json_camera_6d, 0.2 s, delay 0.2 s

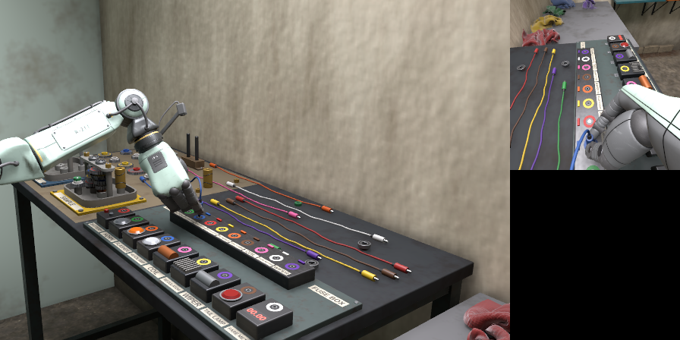R -132 81 1220, 41 69 59, 26 54 -80, 0, tips 17 44 148, 22 69 150, 9 54 76, -13 52 67. Base. Camera 476, 2 -96 -27
{"arm": {"position": [-0.132, 0.081, 1.220], "rotation": [0.877, -0.479, -0.039, 0.257, 0.537, -0.803], "gripper": 0.000, "thumb": [0.017, 0.044, 0.148], "index": [0.022, 0.069, 0.150], "middle": [0.009, 0.054, 0.076], "ring": [-0.013, 0.052, 0.067]}, "base": [0.000, 0.000, 0.000]}

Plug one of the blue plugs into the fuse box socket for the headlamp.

{"arm": {"position": [-0.132, 0.088, 1.224], "rotation": [0.878, -0.478, -0.039, 0.257, 0.537, -0.804], "gripper": 0.000, "thumb": [0.021, 0.058, 0.144], "index": [0.024, 0.056, 0.146], "middle": [0.009, 0.054, 0.075], "ring": [-0.013, 0.052, 0.067]}, "base": [0.000, 0.000, 0.000]}
